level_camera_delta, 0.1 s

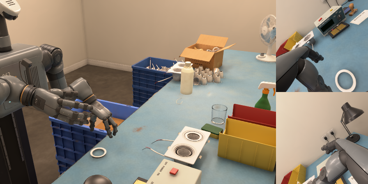R -182 366 749, 81 31 50, 50 9 -86, 96, tips 17 -13 122, 29 106 124, 6 107 125, -18 107 121. L -172 660 1046, 2 100 0, -90 2 44, 93, tips 17 9 123, 28 -98 126, 6 -103 125, -13 -40 67. Camera 770, -1 41 91, 100 2 0

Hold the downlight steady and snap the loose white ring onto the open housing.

L487548490501501502499t500500500i501496499m500500500r500500500
